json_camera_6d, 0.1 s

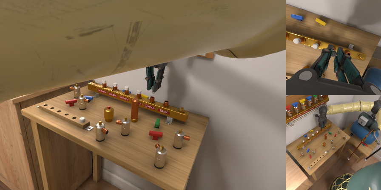R 45 -41 700, -4 87 50, 88 27 -40, 15. Camera 1131, 9 -91 -40
{"arm": {"position": [0.045, -0.041, 0.700], "rotation": [0.478, -0.418, 0.773, 0.877, 0.270, -0.397], "gripper": 0.015}}

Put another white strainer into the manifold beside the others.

{"arm": {"position": [0.043, -0.035, 0.702], "rotation": [0.479, -0.421, 0.771, 0.877, 0.268, -0.399], "gripper": 0.009}}
